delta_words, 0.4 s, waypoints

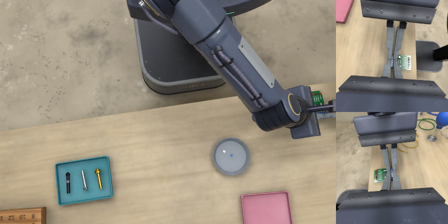R 366 745 126, 70 71 10, 14 0 -99, 5. L 395 756 130, -56 83 -8, -15 0 99, 7. Camera 777, 1 99 17, 100 -1 0

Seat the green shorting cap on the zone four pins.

R left 2 up 4 away 30 tipright 1 close 5 L right 0 tipaway 0 close 7
